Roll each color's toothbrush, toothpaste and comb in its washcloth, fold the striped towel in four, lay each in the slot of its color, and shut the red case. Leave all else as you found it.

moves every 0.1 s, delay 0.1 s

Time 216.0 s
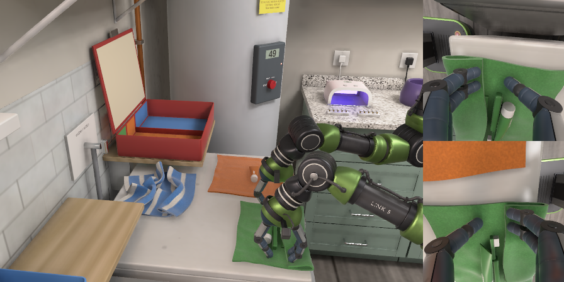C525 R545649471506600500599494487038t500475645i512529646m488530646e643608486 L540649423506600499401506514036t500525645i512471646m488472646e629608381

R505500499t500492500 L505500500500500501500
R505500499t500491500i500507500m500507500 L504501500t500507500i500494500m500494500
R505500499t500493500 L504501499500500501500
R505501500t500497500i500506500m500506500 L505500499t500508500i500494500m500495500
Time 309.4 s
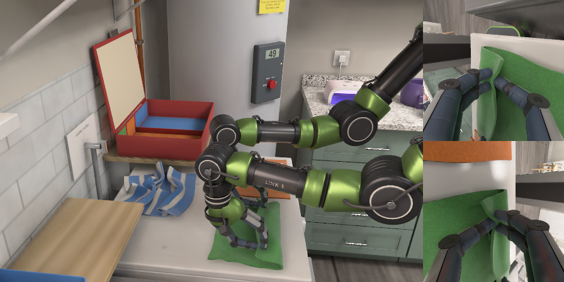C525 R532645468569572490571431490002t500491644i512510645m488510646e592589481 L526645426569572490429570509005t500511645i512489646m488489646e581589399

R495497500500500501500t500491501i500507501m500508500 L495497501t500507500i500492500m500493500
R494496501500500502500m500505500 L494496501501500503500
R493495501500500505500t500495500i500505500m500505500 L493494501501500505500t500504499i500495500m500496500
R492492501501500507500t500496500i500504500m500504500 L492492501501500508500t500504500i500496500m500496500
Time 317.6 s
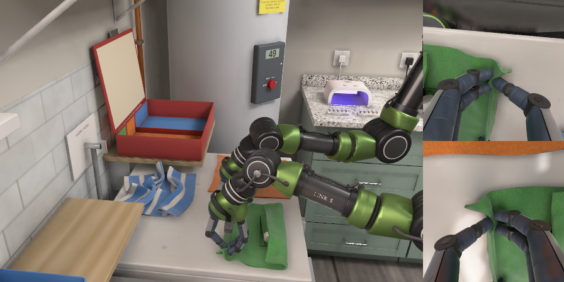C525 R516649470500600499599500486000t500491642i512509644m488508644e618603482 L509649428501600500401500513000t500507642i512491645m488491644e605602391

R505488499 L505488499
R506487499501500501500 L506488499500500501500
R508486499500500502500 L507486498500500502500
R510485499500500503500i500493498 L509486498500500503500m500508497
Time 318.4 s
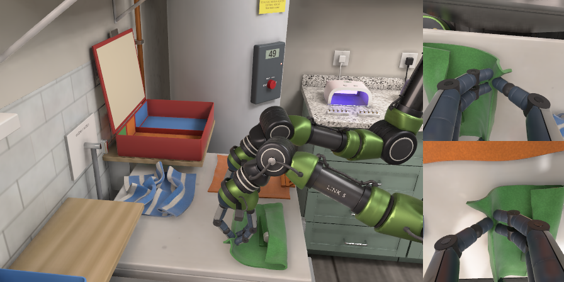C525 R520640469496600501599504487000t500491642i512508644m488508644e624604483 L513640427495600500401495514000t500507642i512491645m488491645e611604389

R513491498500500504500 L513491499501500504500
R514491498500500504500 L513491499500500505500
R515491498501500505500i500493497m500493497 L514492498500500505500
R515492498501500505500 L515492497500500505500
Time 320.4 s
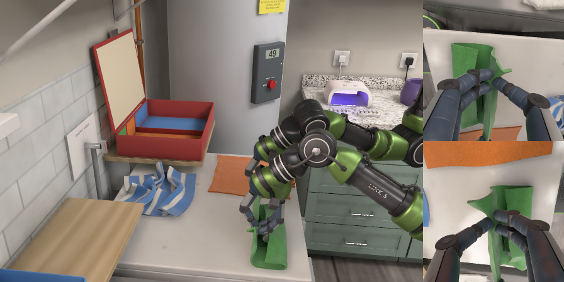C525 R533632468482598502598518487000t500491643i512508644m488508644e639607485 L526631426483598503402483514000t500507642i512491645m488492645e625607383

R508494499 L508494499500500501500
R509494499500500502500 L508494499500500502500
R509494499501500502500 L509494499500500502500
R509494499501500502500 L509495499500500502500
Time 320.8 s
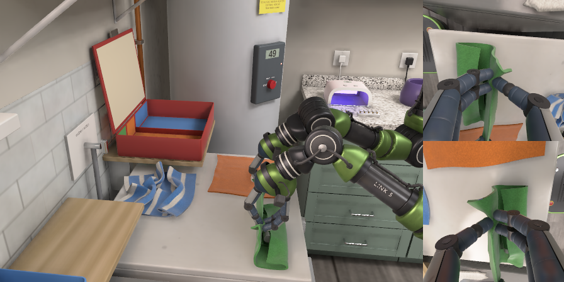C525 R536630467481598502597519487000t500491643i512508644m488508644e642608486 L529629426481598502403481514000t500507642i512491645m488492645e627608382

R506496499500500502500 L507496499500500502500
hold
hold
hold
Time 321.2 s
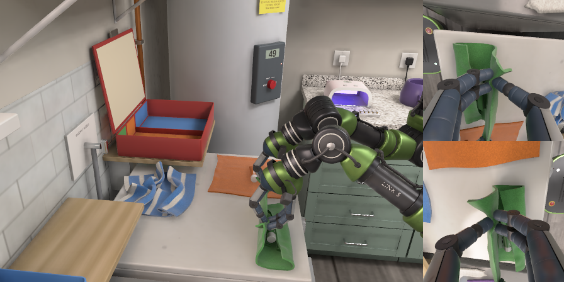C525 R537629467479598503597521487000t500491643i512508644m488508644e644608486 L531628425480598502403479514000t500507642i512491645m488492645e629608381

hold
hold
hold
hold
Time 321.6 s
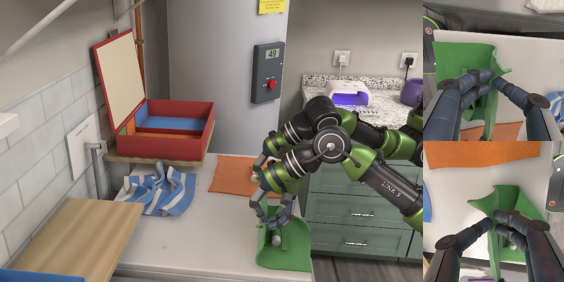C525 R537629467479598502597521487000t500491643i512508644m488508644e644608486 L531628425480598502403479514000t500507642i512491645m488492645e629608381

hold
hold
hold
hold
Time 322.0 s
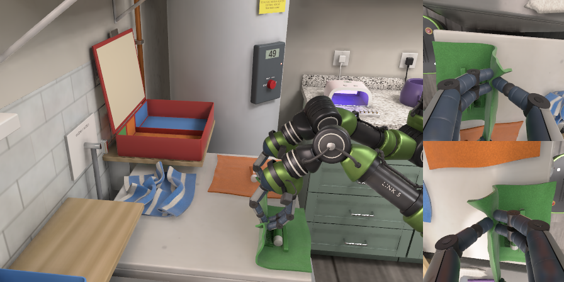C525 R537629467479598502597521487000t500491643i512508644m488508644e644608486 L531628425480598502403479514000t500507642i512491645m488492645e629608381

R498501501500500499500 L497501500500499499500
R495502501500500498500 L494502500
R492503501500500497500 L491503501500499498500
R491504501 L490504501500500498500
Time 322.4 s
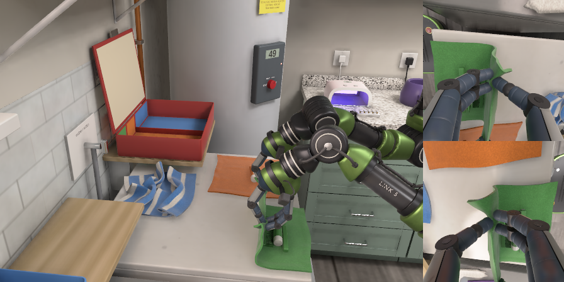C525 R535629467481598502597519487000t500491643i512508644m488508644e641608485 L529629426481598502403481513000t500507642i512491645m488492645e627608382

R490504502500500497500 L488505501500500497500
R489505502500500497500 L488506501500500497500
R488506502500500497500 L488506502500500497500
R488506502500500497500 L488507502500500497500
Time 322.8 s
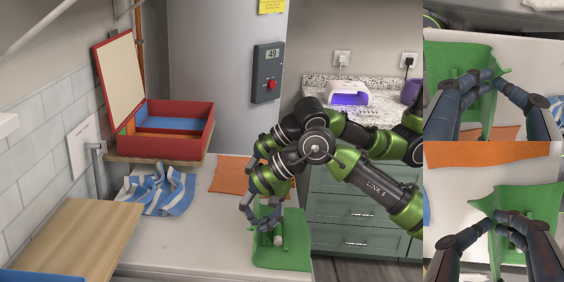C525 R531631468485599502598516487000t500491643i512508644m488508644e636607484 L524631426485599502402484513000t500507642i512491645m488492645e622607384

R487507502499500496500 L486508502500500497500
R485508502499500496500 L484509502500500496500
R483511502499500496500 L483510502499500496500
R482512503500500496500 L482511502499500495500
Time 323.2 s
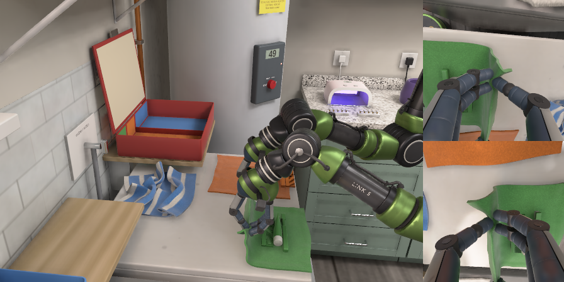C525 R526635469490599501599511487000t500491643i512508644m488508644e630606483 L519634427489599502401489513000t500507642i512491645m488491645e616606387

R483512503500500495500 L483512502499500495500
R484512503500500495500 L484512501500500496500
R486512502499500496500 L486512501500500496500
R488512502499500497500 L487512501500500497500
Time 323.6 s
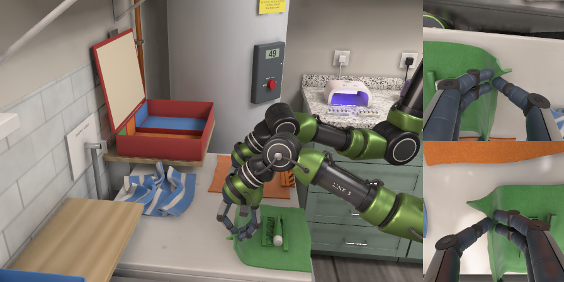C525 R520639470496600501599504487000t500491643i512508644m488508644e623604482 L513639428495600501401495513000t500507642i512491645m488491645e610604390

R489511502499500497500 L489512502499500497500
R490512502500500497500 L490511501499500497500
R491511501 L492511501
R493512501500500498500 L493511500500500498500
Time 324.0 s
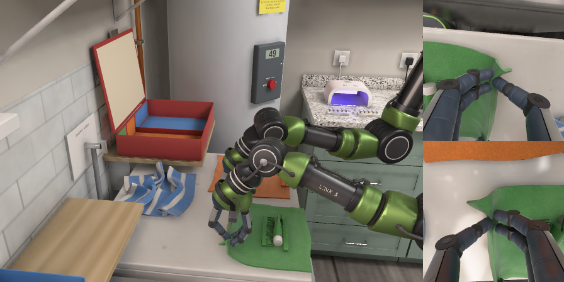C525 R516644470500600501599501487000t500491643i512508644m488508644e618603482 L509643428499600500401499513000t500507642i512491645m488491645e605602391

R494510501 L494511500
R496510501 L496510500
R497509501 L497509501
R498507501 L498507501
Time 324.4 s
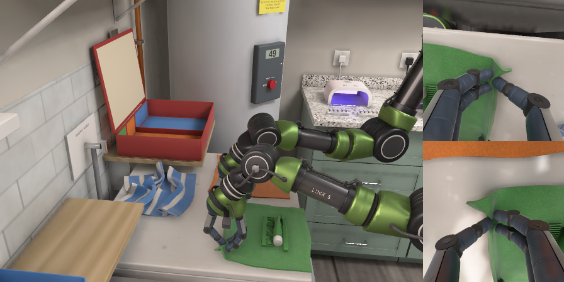C525 R514648470501600500599499487000t500491643i512508644m488508644e616602482 L507647428501600500401501513000t500507642i512491645m488491645e603602392

R499504500 L498504500
R499501500t500508497i500494498m500494498 Lt500492496i500508497m500507497
R500500500t500506498i500496499m500497499 Lt500495498i500505498m500505498
Rt500504498i500497499 L500499500t500504502i500498501m500498501
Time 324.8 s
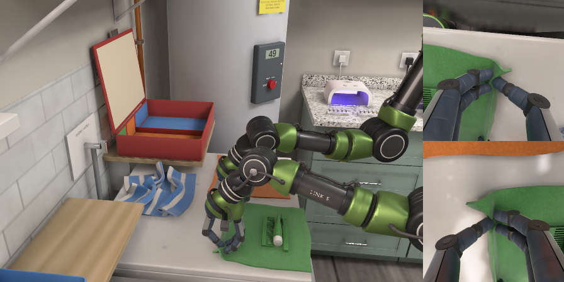C525 R513649470501600500599499487000t500491643i512509645m488509645e616602482 L506649429500600500401500513000t500507642i512491645m488491645e603601392

Rt500501500i500499500m500499500 Lt500510503i500493502m500493502
R500499500t500496501i500504501m500504501 Lt500511503i500493501m500493501
Rt500493502i500507502m500507502 Lt500508502m500494501
R500499500t500493502i500507502 Lt500503500m500498500
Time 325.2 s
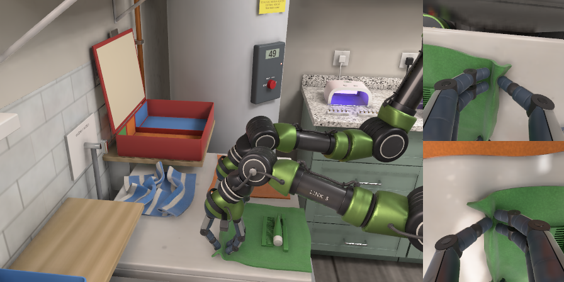C525 R513649471501600500599499487007t500487644i512512646m488512646e615602482 L506649429500600500401500513015t500517645i512485646m488485646e602601392

Rt500495502
Rt500495501i500505500m500505500 Lt500503500i500497500m500497500
R501498500t500496500 L500498500
R500496500 L500496500t500504500i500495500m500495500
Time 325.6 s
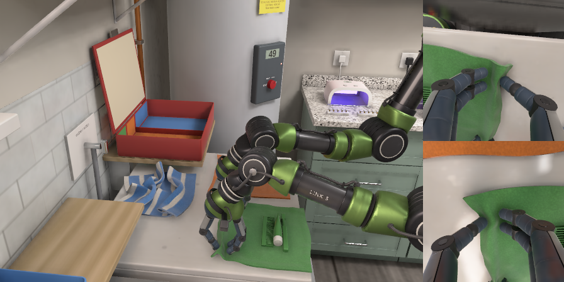C525 R513649471501600500599499487020t500481646i512518646m488517647e615602482 L506649429500600500401500513020t500520645i512482646m488482646e602601392

R500494500t500495500i500505500m500505500 L499494500t500505500i500495500m500495500
R500492500t500496500i500504500 L500492500
R503489501500500501500t500493500i500507500m500507500 L503488500t500507500i500493500m500493500
R507485501500500502500t500497500i500504500m500504500 L507485501t500504500i500496500m500495500
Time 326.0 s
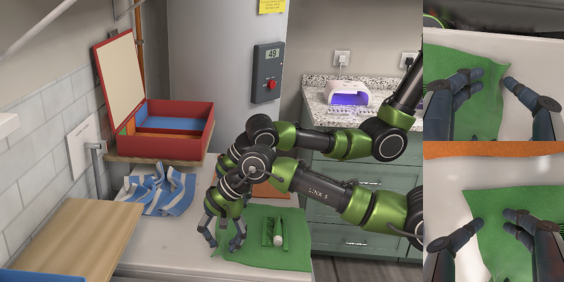C525 R513646471500600500599500487030t500476646i512523646m488523647e615601482 L506646429500600500401500513031t500525645i512477646m488477646e602601392

R513481503500500503500t500494500i500507500m500507500 L514480501t500508500i500491500m500491500
R519477504501500504500t500497500i500504500m500504500 L520476501t500504500i500496500m500496500
R524474505501500505500t500493500i500507500m500507500 L526470501t500510500i500489500m500489500
R526472505501500506500 L528469502t500508500
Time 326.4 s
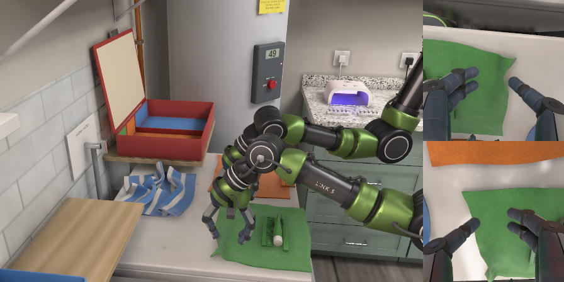C525 R518639472496600501599504487042t500470646i512529647m488529647e621604483 L511638429500600500401500513047t500533645i512469646m488469647e606602391

R520480504 L522477501
R511489502 L512488501
Lm500499500
R499500500500500500500
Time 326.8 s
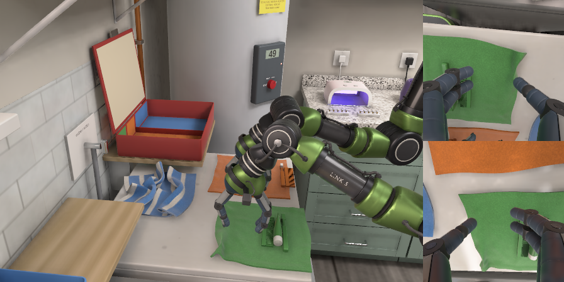C525 R523634473492600501599508487049t500466646i512533647m488532647e626605484 L517633429500600500401500513059t500539645i512462646m488462646e608603391

R500500500
Rt500499500i500501500m500501500 L503500500t500496500i500504500m500504500
R506499500500500503500 L512501505500500502500i500503500m500503500
R510500500501500505500t500498500i500502500m500502500 L522504510500500503500t500497500i500503500m500503500
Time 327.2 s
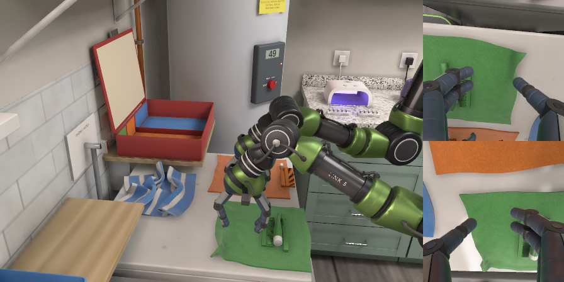C525 R523634473491600501599509487050t500466646i512533647m488533647e627605484 L518633430500600500401500513055t500536645i512465646m488464647e609604391

R514500500501500506500 L529506513501500504500t500496500i500505500m500505500
R516500500501500507500t500497500i500502500m500503500 L530507513501500504500i500502500m500502500
R517501499501500507500t500498500i500502500m500502500 L527507513501500504500t500491498i500506499m500506499
R517502499501500507500t500497500i500503500m500503500 L524508512500500504500t500495500i500505500m500505500
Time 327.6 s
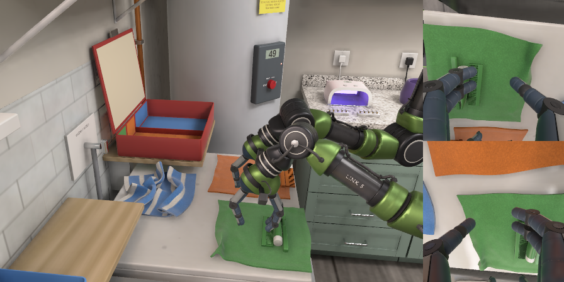C525 R528634473483599502598517487055t500463646i512535646m488535647e636607485 L527635434495600501401495513046t500531645i512468646m488468646e618606388

R517502499501501507500t500498500 L522508511500500503500t500496500
R518502498501500507500t500497500i500503500m500503500 L522509511500500502500t500497501i500504501m500504501
R519502497501500508500 L521508510500500502500t500499500i500501500m500501500
R520503497501500508500t500498500i500502500m500502500 L519509509500500502500t500495499i500504499m500504499
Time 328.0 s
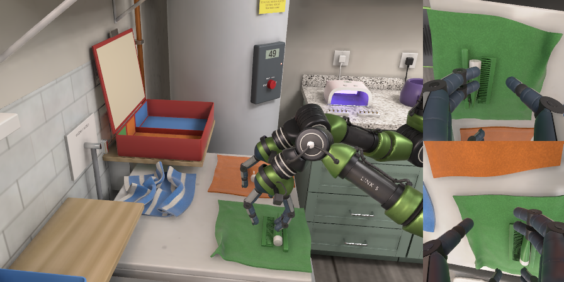C525 R533635473475597504596526487060t500461646i512538646m488538647e646608487 L534638438492600501401492513036t500526645i512473647m488473647e624607386

R521504497501500508500 L516508507501500502500t500499500i500503500m500503500
R522505497501500507500 L512508505t500497500i500503500m500503500
R522505496501500507500 L507508503t500501501
R522505495501500507500 L503509502t500497500i500502500m500502500
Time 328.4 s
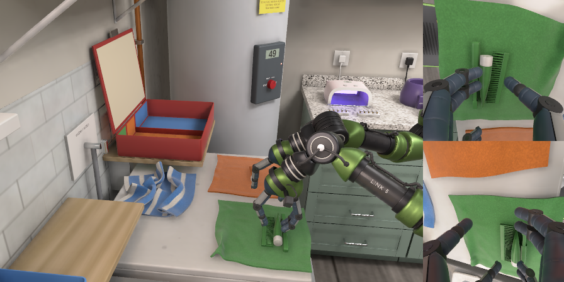C525 R541637472466594505593534487062t500460646i512539646m488539647e657607490 L539641441490599502401490513031t500524645i512476646m488476646e627607384

R522505494501500508500 L501509500t500501500i500500501m500500501
R522506494501500507500 L500507500t500501500i500499500m500499500
R521507494501500507500 L499505499i500499500
R520507494501500506500 L498503500
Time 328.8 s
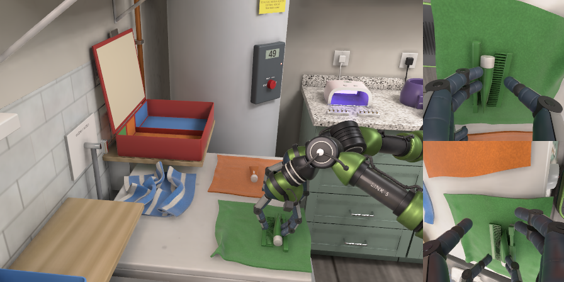C525 R548639470458590506590543487062t500460646i512539646m488539647e667606495 L539644441490599502401490513032t500525645i512476647m488476647e627607384

R519508494501500506500 L497502500
R518509494500500505500 L497501500m500501500
R517509495500500505500 L497502500
R516509495500500504500 L497502500t500499500i500501500
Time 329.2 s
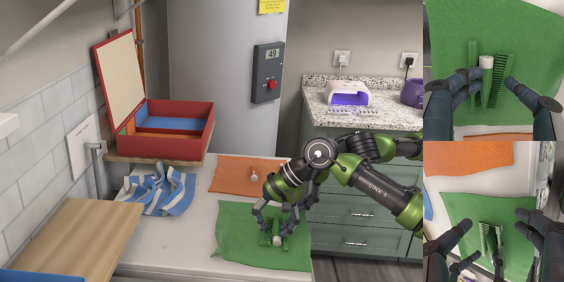C525 R554642468452587507587549488062t500460646i512539646m488539647e673604500 L537645441490599502401490513032t500525645i512476647m488476646e626607385

R515508495501500503500 L497503500t500500501
R514508495501500503500 L497503500t500500501m500501500
R513508495 L498503500t500501500
R513508496500500502500 L498503500t500499499m500502500
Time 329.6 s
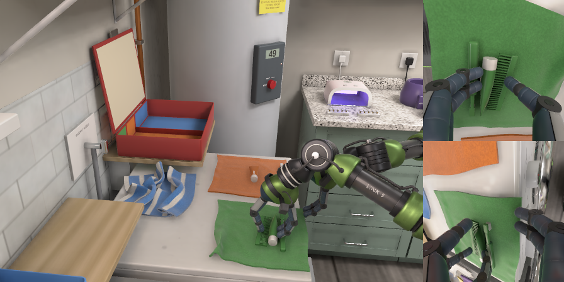C525 R558645466449585508585552488062t500460646i512539646m488539647e676602504 L536646441490600502401490513031t500525646i512477647m488476646e626607385

R512507497 L498503500
R511506497 L498503500
R507504498500500501500
Lm500500501
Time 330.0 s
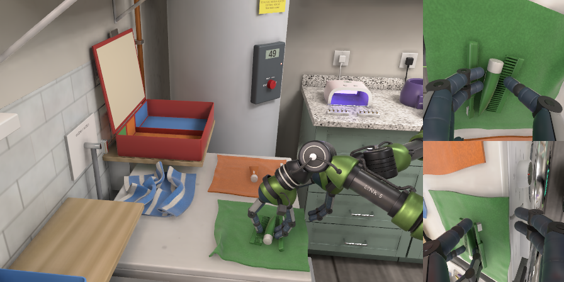C525 R562647465447585508584553488062t500460646i512539646m488539647e677601507 L535647441490599502401490513029t500524645i512478646m488478646e625607385

hold
Li500498501m500499500
hold
hold
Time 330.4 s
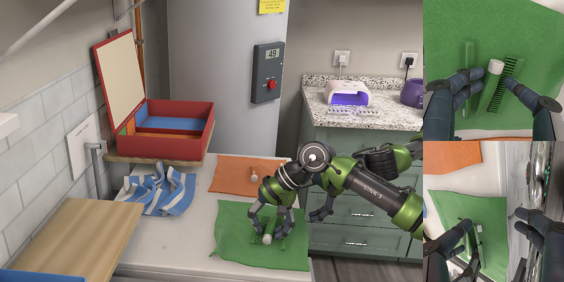C525 R562647465447585508584553488062t500460646i512539646m488539647e677601507 L535647441490599502401490513030t500524645i512477647m488477647e625607385

hold
hold
hold
hold
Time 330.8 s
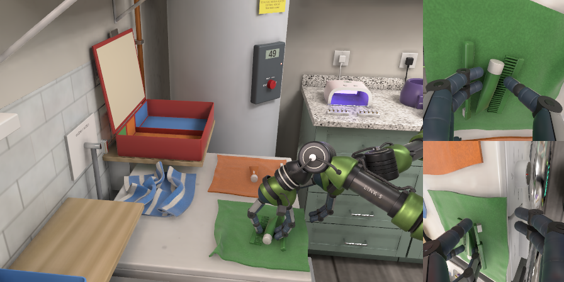C525 R562647465447585508584553488062t500460646i512539646m488539647e677601507 L535647441490599502401490513030t500524645i512477647m488477647e625607385

hold
Lt500498501i500502500m500502500
L502500499t500498499i500503499m500503499
Lt500494498i500506498m500506498
Li500506499m500505499
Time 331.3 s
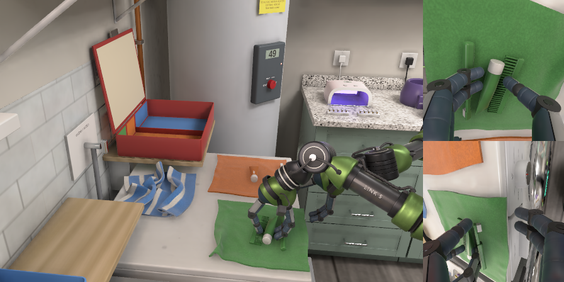C525 R562647465447585508584553488062t500460646i512539646m488539647e677601507 L535647441490599502401490513026t500522645i512479646m488478646e625607385

L502499500t500494499i500506499m500505499
Lt500495499i500504499m500504499
Lm500504499
Lt500496499i500503499m500506499
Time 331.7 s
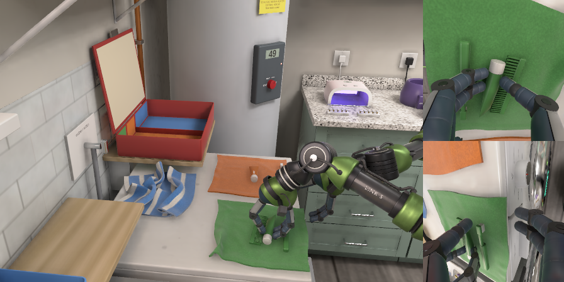C525 R562647465447585508584553488062t500460646i512539646m488539647e677601507 L536647441490599502401490513016t500517643i512485645m488482645e626607385

hold
hold
Lt500496499i500503500
hold
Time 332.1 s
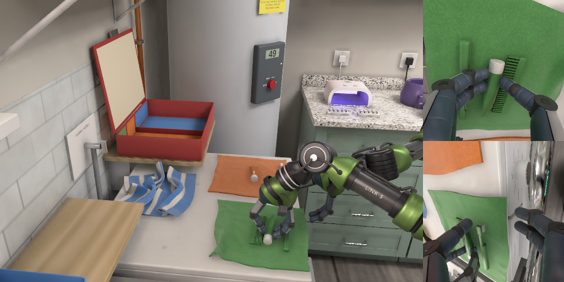C525 R562647465447585508584553488062t500460646i512539646m488539647e677601507 L536647441490599502401490513015t500516644i512486645m488483646e626607385

Lt500495499
Li500503499m500506499
Li500504499
Lt500495498
